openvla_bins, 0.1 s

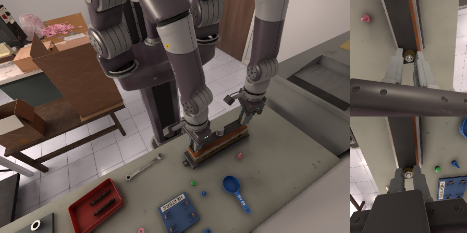R 72 100 565, 8 64 76, 52 62 -58, 20. L 269 8 620, 9 64 76, -10 -76 65, 23. Base. Camera 1436, -9 -65 -76

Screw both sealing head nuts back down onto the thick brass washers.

128 128 128 128 128 128 1 128 128 128 128 128 128 0 128 128 128
